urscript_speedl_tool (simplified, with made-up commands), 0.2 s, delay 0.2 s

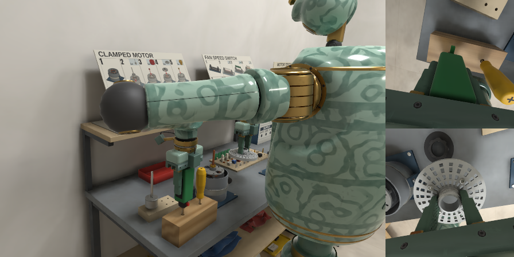R 234 388 1088, -4 100 -4, 69 6 72, 36. L -6 386 735, 1 100 -1, 63 0 78, 42. Base. Camera 548, 1 27 96, 100 -5 0

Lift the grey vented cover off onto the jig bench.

right: speedl(in_tool([-0.014, 0.124, 0.188, -0.09, 0.00, 0.00]), a=5)
right: rq_move(195)
left: speedl(in_tool([0.000, 0.000, 0.000, 0.00, 0.00, 0.00]), a=5)
left: rq_move(181)
set_base([0.000, 0.000, 0.00])
